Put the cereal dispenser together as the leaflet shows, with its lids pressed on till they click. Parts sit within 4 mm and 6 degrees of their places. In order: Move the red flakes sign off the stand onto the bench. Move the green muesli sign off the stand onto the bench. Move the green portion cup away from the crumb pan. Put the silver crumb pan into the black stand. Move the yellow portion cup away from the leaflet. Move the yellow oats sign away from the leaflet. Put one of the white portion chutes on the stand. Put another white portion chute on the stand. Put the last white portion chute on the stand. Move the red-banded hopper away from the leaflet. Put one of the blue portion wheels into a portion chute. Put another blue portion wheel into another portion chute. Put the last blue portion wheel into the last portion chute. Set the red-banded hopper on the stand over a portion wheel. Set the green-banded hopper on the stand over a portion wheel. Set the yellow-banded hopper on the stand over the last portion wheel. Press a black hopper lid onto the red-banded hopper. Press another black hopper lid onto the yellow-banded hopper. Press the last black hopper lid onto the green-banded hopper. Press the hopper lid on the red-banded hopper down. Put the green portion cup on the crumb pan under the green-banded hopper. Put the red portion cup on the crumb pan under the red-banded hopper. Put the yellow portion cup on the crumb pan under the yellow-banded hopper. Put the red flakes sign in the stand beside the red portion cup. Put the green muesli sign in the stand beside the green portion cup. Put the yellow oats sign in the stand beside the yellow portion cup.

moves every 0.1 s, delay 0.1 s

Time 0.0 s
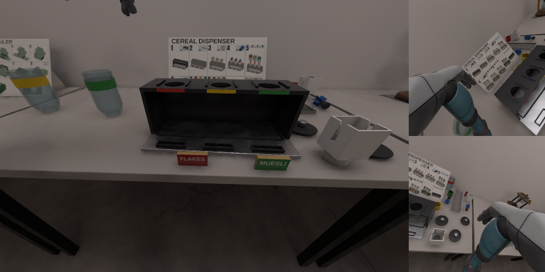C533 R602463290500600501539499592119t521486652i530630654m506630655e649490208 L446478354500600499461499408119t521514652i530370654m506370654e363510315

hold
R500499500 L500499500
R500497500e500497500 L500496500e500497500
R500493499e499493499 L500492499e501493500
R499489498e499489498 L500489499e500490499
R499485498e498487498 L499487499e500487498
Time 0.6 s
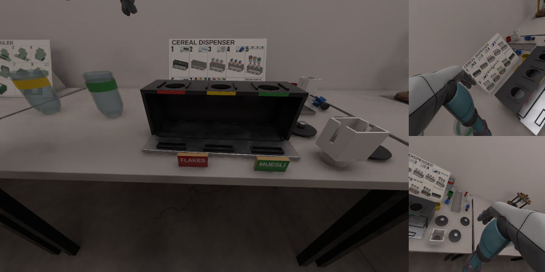C533 R603463291500600500539499592119t521486652i530630654m506630655e649490208 L446478354500600499461499408119t521514652i530370654m506370654e364510316

R499482499e498483498 L499483499e500483497
R500480499e498481498 L499479499e500481497
R499476499e497478498 L500476499e501477497
R500474499e496478501 L500474499501500500500e504478500
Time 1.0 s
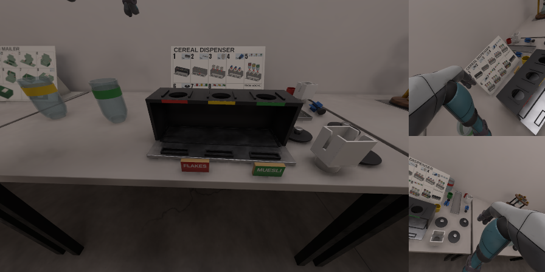C533 R603464292500600501539499592119t521486652i530630654m506630655e649491210 L447479356500600499461499408119t521514652i530370654m506370654e365511317

R500474500e496479502 L500474499e505479500
R500479501501500500500e498481500 L500479500e503481499
R500479500e498481499 L500479500e501480498
R500478499e498479498 L500478500e501478497
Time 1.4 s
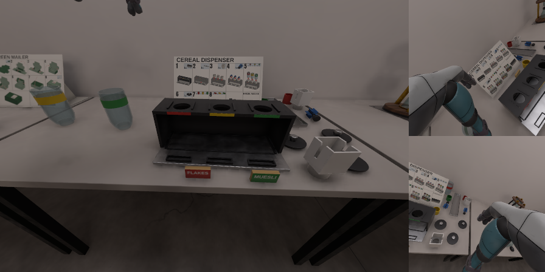C533 R605464296500600501539499592119t521486652i530630654m506630655e649491214 L448479359500600500461500408119t521514652i530370654m506370654e368511320

R499476499e497477498 L500476499e501477497
R499478500e497478498 L500477499e501478497
R500480501e497479498 L500479500e501480498
R501482501e498481498 L500482501e501482498
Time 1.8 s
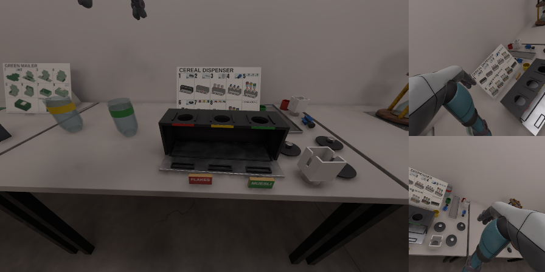C533 R606465299500600501539499592119t521486652i530630654m506630655e649493216 L449479362500600500461500408119t521514652i530370654m506370654e370512323

R500480500e498480499 L500480501e501481498
R500477500e497478499 L500477500e501479498
R500478500e497479498 L500478499e501479498
R500482499e498482498 L500482500e500482498
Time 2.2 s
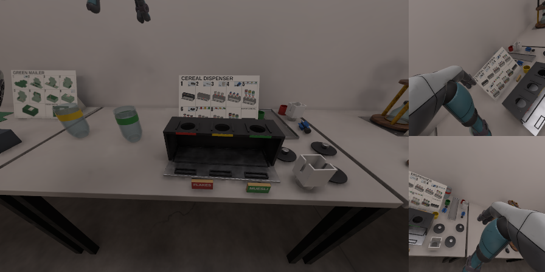C533 R607466302500600501539499592119t521486652i530630654m506630655e649494219 L451481366500600500461500408119t521514652i530370654m506370654e372514325

R500483500e498482498 L500483501e500482498
R500481501e498481499 L501481501e501481498
R500480500e498480499 L500480500e501480498
R500478500e498479498 L500478500e501479498
